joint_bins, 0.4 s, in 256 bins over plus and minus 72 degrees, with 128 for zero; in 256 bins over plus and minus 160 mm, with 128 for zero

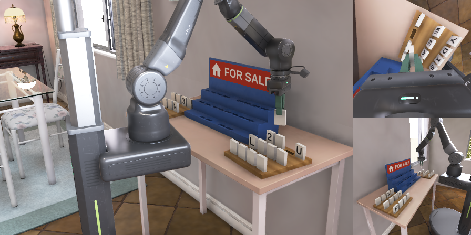R joints -2 41 92 -4 47 55, 540 -63 948, 0 -5 -100, -77 -63 3, 11. Torso joints 512. Base. Camera -203 -1191 1391, 28 90 -33, 95 -31 -5

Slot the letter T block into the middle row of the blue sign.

105 122 135 128 128 79 0 128 128 128 128
